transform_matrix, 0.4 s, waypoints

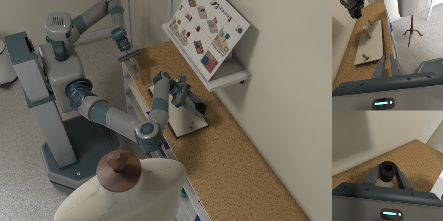R 590 -501 140, 58 -61 -54, -73 -69 -1, 55. L 416 -107 89, 11 -77 -63, -98 2 -21, 18. Base. Camera -31 -1242 1357, 30 53 -79, 89 -45 3
right matrix: 0.367 -0.725 0.582 0.590 -0.395 -0.688 -0.608 -0.501 0.842 -0.006 -0.539 0.140; gripper: 0.055
left matrix: -0.173 -0.978 0.114 0.416 -0.641 0.024 -0.767 -0.107 0.748 -0.205 -0.632 0.089; gripper: 0.018
base: 0.000 0.000 0.000

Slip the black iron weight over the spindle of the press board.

right matrix: 0.368 -0.726 0.581 0.550 -0.394 -0.688 -0.609 -0.348 0.842 -0.005 -0.539 0.129; gripper: 0.045
left matrix: -0.174 -0.978 0.115 0.416 -0.639 0.023 -0.769 -0.106 0.749 -0.207 -0.629 0.089
